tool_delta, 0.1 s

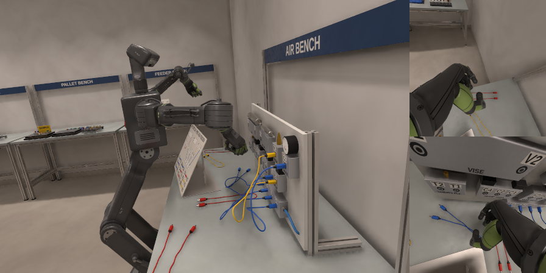R 103 394 1128, -18 91 36, 87 32 -37, 16, tips 17 25 107, 17 69 108, 7 43 74, -10 40 66, -21 39 59. L -35 144 1690, 64 73 -25, 1 -34 -94, 14, tips 17 -27 106, 18 -67 108, 6 -43 74, -9 -41 66, -22 -39 60. Base. Camera 554, -3 25 97, 99 11 0

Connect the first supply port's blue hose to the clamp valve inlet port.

R527494541503497492499t500500500i500500500m500500500r500500500l500500500 L500500500500500500499t500500501i500500500m500500500r500500500l500500500 B500500500
